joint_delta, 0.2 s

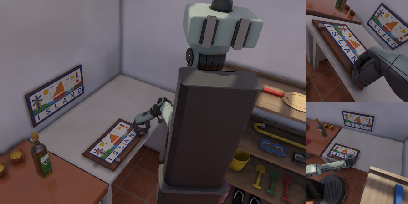R joints -11 3 78 37 -73 -82, 451 201 43, -1 0 -100, 9 100 0, 15, tips 19 39 148, 31 73 149, 7 73 149, -14 48 73. Torso joints 835. Base. Camera -720 222 1145, 81 -5 -59, -1 -100 8

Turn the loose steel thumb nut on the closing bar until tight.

R481442565461614675485t504531487i498484494m500486493r500501498 B500500500
